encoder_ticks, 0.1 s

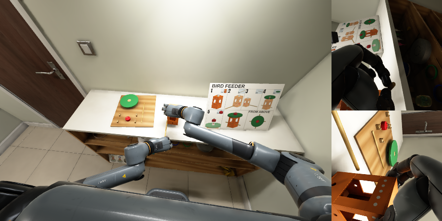R joints 34 39 -66 104 13 -33 -17, 576 19 120, 71 -2 -70, 2 100 0, 66, tips 16 3 124, 27 85 125, 6 86 124, -16 81 121. L joints -6 48 -57 123 -13 -27 -4, 390 48 61, 58 -1 -81, -21 96 -16, 0, tips 17 -35 108, 24 -52 109, 6 -45 64, -14 -43 57. Torso joints 784. Head 7 52. Camera 124 9 693, 62 8 -78, 12 -99 0
2440,2492,1296,3231,2193,1674,1853,66,16,3,124,27,85,125,6,86,124,-16,81,121,1975,2589,1404,3452,1904,1740,1999,0,17,-35,108,24,-52,109,6,-45,64,-14,-43,57,784,2127,2635

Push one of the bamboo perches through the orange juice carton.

2436,2488,1295,3222,2190,1680,1852,51,17,16,124,27,76,125,6,81,124,-16,81,121,1964,2551,1383,3430,1876,1735,1991,0,18,-41,105,23,-47,106,6,-45,64,-13,-43,57,784,2127,2635
